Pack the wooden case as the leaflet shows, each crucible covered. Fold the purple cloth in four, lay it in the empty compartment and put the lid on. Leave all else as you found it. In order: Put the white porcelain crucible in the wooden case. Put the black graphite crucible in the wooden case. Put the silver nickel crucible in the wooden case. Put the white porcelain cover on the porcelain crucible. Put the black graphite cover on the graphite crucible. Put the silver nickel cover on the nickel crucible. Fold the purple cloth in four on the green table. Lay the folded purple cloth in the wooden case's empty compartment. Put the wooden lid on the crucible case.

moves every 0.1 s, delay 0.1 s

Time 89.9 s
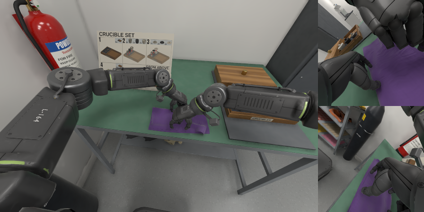C545 R522611329500600500400500508028t512511605i512568605m505536563r491534555l483533550e603550286 L524615357500600499400500505028t514489605i513432605m505464563r492467556l482467550e441554321

Lt498500500
L499500500
hold
Lt497500500
hold
R499504500 L500500500500499500500
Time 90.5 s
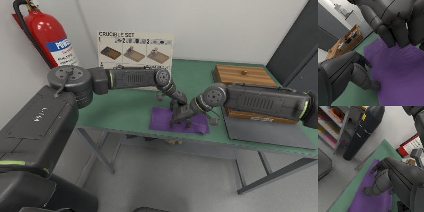C545 R522610329500600500400500508028t512511605i512568605m505536563r491534555l483533550e603550286 L524615358500600500400500505028t513489605i513432605m505464563r492467556l482467550e442553321

R499508500 L500501501500498500500
R499510500 L500501502
R499510500e498503502 L500501502501498500500
R499510500 Li499500500
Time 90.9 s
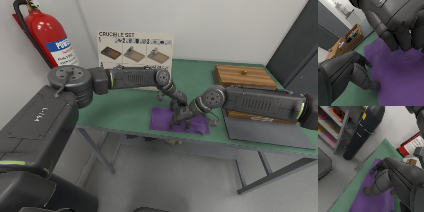C545 R521613329500600500400500508028t512511605i512568605m505536563r491534555l483533550e603551287 L524615358500600499400500503028t513489605i513433605m505464563r492467556l482467550e442553321

R499509499 L500502501t498500499
R499507499
R500503499
Li499499500
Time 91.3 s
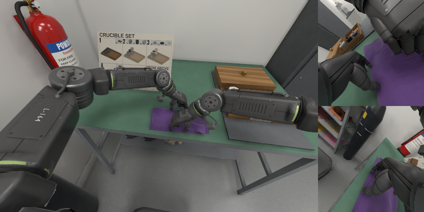C545 R521616329500600500400500508029t512511605i512568605m505536563r491534555l483533550e602553288 L525616359500600500400500502028t512489604i513433605m505464563r492467556l482467550e442554322

L500502500500500500500
hold
Rt500503500i500497500 Lt500497500i500502500
Rt500505500i500495500 Lt501494501i500505500
hold
Ri500495500 Li500505500
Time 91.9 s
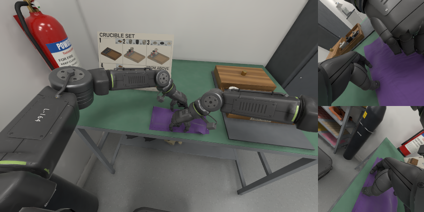C545 R521616329500600500400500509027t512511605i512566605m505536563r491534555l483533550e602553288 L525616359500600500400500503026t512487604i513434605m505464563r492467556l482467550e442554322

Rt500505500i500495500 Lt500495500i500505500
Ri500495500 Li500505500
Rt500501500i500495500 Lt500495500i500505500
Ri500494500 Lt500495500i500506500
Lt500494500
Ri500493500 Li500507500
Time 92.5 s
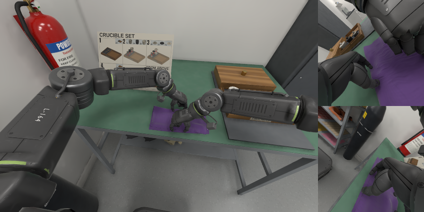C545 R521616329500600500400500508026t512511605i512563606m505536563r491534555l483533550e602553288 L525616359500600500400500502021t513485605i512438606m505464563r492467556l482467550e442554322

Ri501493500 Lt500493499i500508499
Ri501496499 Lt500493499
Rt501510499i502488497m500500499l500500499 Lt500494499i501503499
R501503499t502518497i503480495m500500497r500500497l500500498 Lt500495500
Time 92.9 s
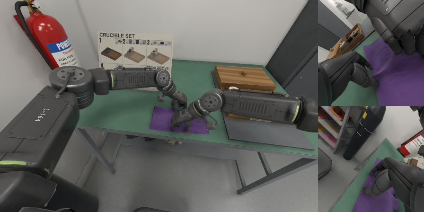C545 R521616329499600500400499508025t512512605i512562606m505536563r491534555l483533550e602553288 L525616359500600500400500502015t513480605i512441606m505464563r492467556l482467550e442554321

Rt502524495i503477493
Rm500500497l501500498 Lt500495500i500501500
Rt501518495i501491497m500500497r500500498l501500498 Lt500494500
Rt501510497i501495499r500500498 Lt500494499
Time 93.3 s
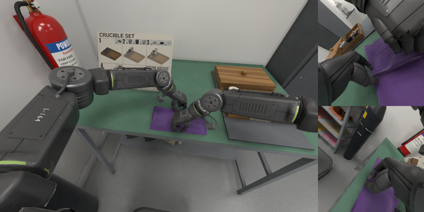C545 R521617329500600500400500508000t514530602i515539600m505536560r492534553l482533548e602553288 L525616359500600500400500502013t513478605i513441605m505464563r492467556l482467550e442554321

Rt501510497i501494498m500500497r500500498l500500498
Rt501511496i501492497r500500498l500500498 Lt500490497i501509498m500500499r500500499
Rt501512496m500500497r500500498 Lt501483495i502516496m500500497r500500497l501500498
Rt501512496i500490496r500501498l500501498 Lt502479492i503521493
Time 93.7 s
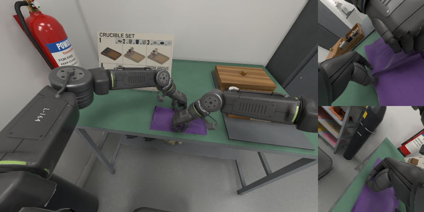C545 R521617329500600500400500508000t513531602i516539601m505537556r492534550l482533545e602553288 L525616359500600500400500502009t513474604i513442605m505464563r492467556l482467550e442554321

Rt501513496m500500498r500501498 Lm500500497
Rm500501498 Li502512495m500500497r500500498l501500498
Rt502514495i500488494r500501499l500501499 Lt501488495r500500498
Lm500500497r500500498l500500498
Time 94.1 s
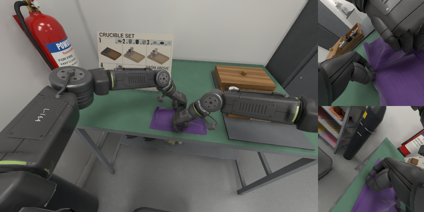C545 R521617329500600500400500508000t513532602i517538602m505537554r492535548l482534544e602553287 L525617359500600500400500502000t513464602i514451603m505464559r492467553l483467548e442554321

Rt502515494i501487494 Li502513495r500500498l500500498
Rr500501499l500501500 Lt501487495m500500497r500500498
Lr500500498l500500498
Rt502514495i502488494 Lm500500498r500499498
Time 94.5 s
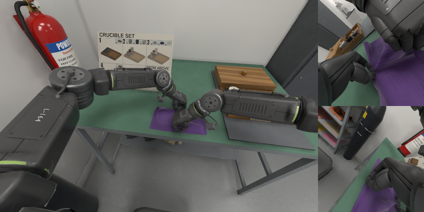C545 R521617329500600500400500509000t512531603i515538603m505538553r492536547l482535543e602553287 L525617359500600500400500502000t513464602i514451603m505464555r492467550l482467545e442554321

R500500500t502512496i502490495 Li503514494m500499498l500499499
R500495500t501506498i500498498m500500502r500499501l500500501 Lt502487494
R500490501t500493501i498514502m500500505r500499503l500499502 Lm500499499r500499499
R500485501t501484501i498525502m500499509r500497506l501498506 Li501515494l500499499
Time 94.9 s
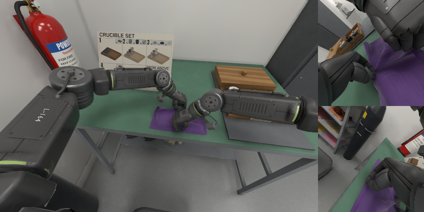C545 R521616329500600500400500509000t512531603i515539603m505537554r492535548l482535543e602553287 L525617359500600500400500502000t514463602i515451604m506463553r492466548l482466544e442554321

R499483501t501484501i498524502r500499507l500498504
R500487500 Lr499499499
R500493500l500500501 Ll500499500
Ri500501500l501500502 Lr500499499
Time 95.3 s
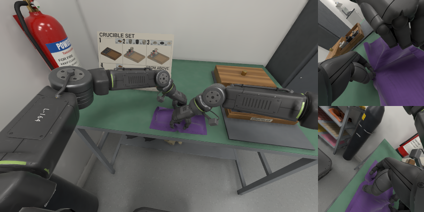C545 R521611330500600500400500508022t513515604i513564605m505536562r492534555l481533548e603551287 L525617358500600500400500502000t513463602i513451604m506462552r491465547l482465543e442554321

hold
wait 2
R499502500500503500500
R499504501500505500500
R498506501500507500500
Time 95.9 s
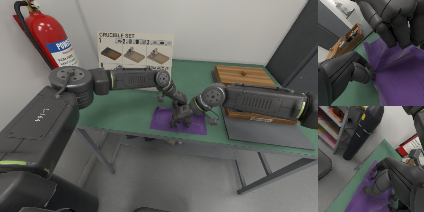C545 R521611330500600500400500509023t513514604i513565605m505536562r492534555l482533550e603551287 L525617358500600500400500502000t513464602i513451604m506462552r492464547l482465543e442554321

R499506501500507500500
R499507501500506500500e497498502
R499508501
R499510500500502500500
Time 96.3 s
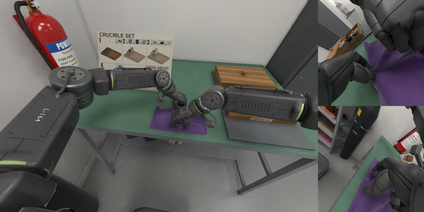C545 R521613330500600500401500517023t513514604i513565605m505536562r492534555l482533550e603550287 L525616358500600500400500502000t513464602i513451604m506462552r492464547l482465543e442554321

R499510499
R500508499
hold
Lt502486494
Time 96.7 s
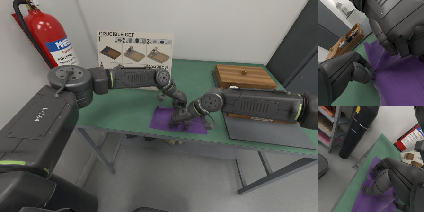C545 R521615330499600500402499519024t513514604i513564605m505536562r492534555l482533550e602550287 L525615358500600500400500502000t513464602i513451604m506462552r492464547l482465543e442553321

Rt500502500i500497500
Rt500505500i500495500
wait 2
Rt500505500i500494500
hold
Rt501504500i501495499
Rt501513498i502486497m500500499r500500499l500500499
Rt502521495i503479494m500500497r500500497l500500498
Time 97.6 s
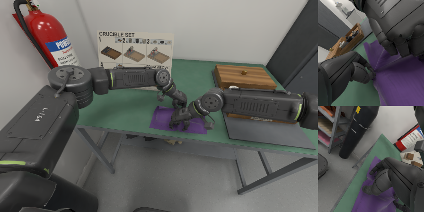C545 R521615331499600500402499519022t512515605i513562605m505536562r492534555l482533550e602550288 L525615359500600500400500502000t513463602i513451604m506462552r492464547l482465543e442553321

Rt502523494i502481494
Rt502522494i501489496m500500497l501500498 Li503515494
Ri501494499m500500497r500500498l501500498
Rt501509497i501493498r500500498
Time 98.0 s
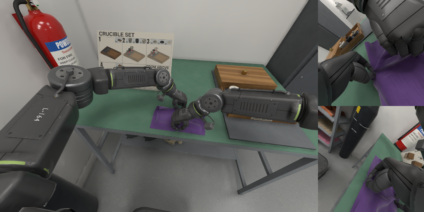C545 R521616331500600500402500519000t513532601i514545601m505537558r492534552l483533547e602550288 L525615359500600500400500502000t513463602i514451604m506462552r492464547l482465543e442553321

Rt501510497i501492498m500500497r500500498l500500498
Rt501511497i501491497r500500498l500500498
Rt502512496i502490496m500500498r499500498
Rt502513496i502489496m500500498r499500498l500501498
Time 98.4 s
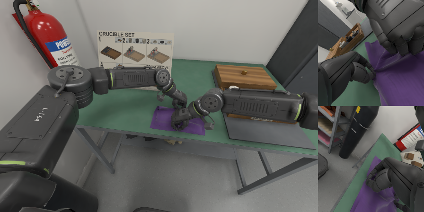C545 R521615331499600500402500519000t513533602i514545602m506537555r492534550l483533545e602550288 L525615359500600500400500502000t514463602i515451604m506462552r492464547l482465543e442553321

Ri502488496r500501498
Rt501513495m500501498
R500501499t501513495r500501499l500501499 L499500498t501487494i501514494
R501498500500498500500t501512496i501490496 L499495498500501500500t501489495i501512495
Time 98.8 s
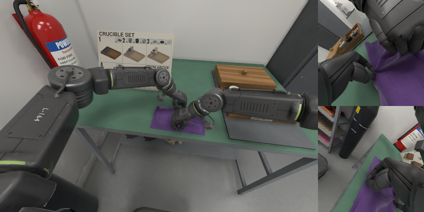C545 R521615331499600500402499519000t513533602i514544603m506537553r492535548l482534543e602550288 L525615359500600500400500502000t514463602i515451604m506462552r492464547l482465543e442553321

R502494500500496500500t501510497i501491497r499501499 L498489497500502500500t501490496i501511496
R502490501500494500500 L499482497500502499500t501491497i501510497
R502486501501495500500t501509497i501492497 L500476497500502498500t501492497i501509497
R503478500501496502500r500501500 L502469497500501496500
